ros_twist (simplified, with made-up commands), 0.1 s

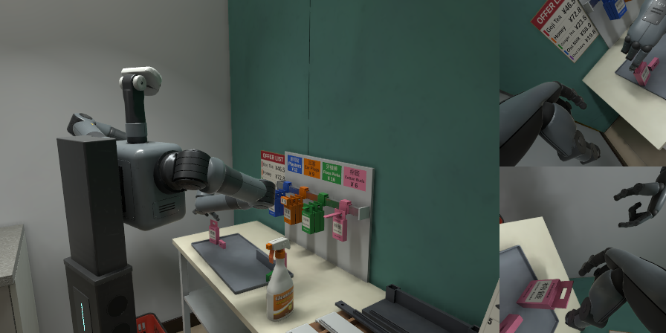R 517 182 145, 58 -4 -82, 19 98 9, 43, tips 17 6 124, 27 86 125, 6 44 75, -13 40 67. L 502 419 242, 5 8 -100, -86 50 0, 43, tips 16 -6 124, 27 -87 125, 6 -44 75, -13 -40 66. Base. Camera -526 -975 667, 74 65 -18, 66 -75 -2

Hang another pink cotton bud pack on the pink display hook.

right_twist: {linear: {x: 0.000, y: 0.000, z: 0.000}, angular: {x: 0.00, y: 0.00, z: 0.00}}
right_gripper: {position: 0.043}
right_thumb: {thumb_x: 0.000, thumb_y: 0.000, thumb_z: 0.000}
right_index: {index_x: 0.000, index_y: 0.000, index_z: 0.000}
right_middle: {middle_x: 0.000, middle_y: 0.000, middle_z: 0.000}
right_ring: {ring_x: 0.000, ring_y: 0.000, ring_z: 0.000}
left_twist: {linear: {x: 0.000, y: 0.000, z: 0.000}, angular: {x: 0.00, y: 0.00, z: 0.00}}
left_gripper: {position: 0.044}
left_thumb: {thumb_x: 0.000, thumb_y: 0.000, thumb_z: 0.000}
left_index: {index_x: 0.000, index_y: 0.000, index_z: 0.000}
left_middle: {middle_x: 0.000, middle_y: 0.000, middle_z: 0.000}
left_ring: {ring_x: 0.000, ring_y: 0.000, ring_z: 0.000}
cmd_vel: {linear: {x: 0.000, y: 0.000}, angular: {z: 0.00}}
